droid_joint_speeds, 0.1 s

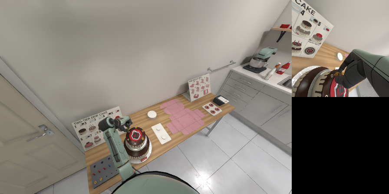R joints -45 14 104 -38 -98 25, 523 263 1062, 0 -34 -94, 100 1 -1, 3, tips 20 41 148, 21 71 150, 8 53 83, -13 49 73. Torso joints 829. Base. Head 13 42. Camera 113 19 1816, 72 17 -67, 22 -97 0

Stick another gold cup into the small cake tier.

[0.07, 0.04, -0.08, 0.02, 0.04, -0.01, 1.00, 0.000, 0.000, 0.000, 0.000, 0.000, 0.000, 0.000, 0.000, 0.000, 0.000, 0.000, 0.000, 0.000, 0.000, 0.000, 0.00, 0.00, 0.00]
